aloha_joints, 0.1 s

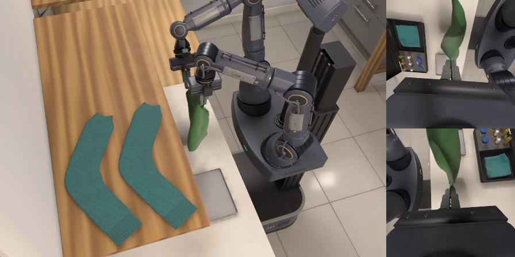R joints -9 5 -10 104 20 73 -97, 384 -149 238, 0 62 -79, 100 -1 0, 2. L joints -60 23 -28 70 -6 100 -57, 387 31 353, 0 0 -100, -100 -1 0, 2. Torso joints 462. Base. Camera 724 866 1466, -20 -54 -82, -95 30 3
[-1.048, 0.410, -0.484, 1.227, -0.104, 1.743, -0.992, 0.02, -0.159, 0.079, -0.181, 1.818, 0.344, 1.265, -1.691, 0.02, 0.462, 0.000, 0.000, 0.000]

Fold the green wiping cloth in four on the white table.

[-1.048, 0.410, -0.484, 1.227, -0.104, 1.743, -0.993, 0.00, -0.159, 0.079, -0.181, 1.817, 0.345, 1.266, -1.692, 0.00, 0.462, 0.000, 0.000, 0.000]
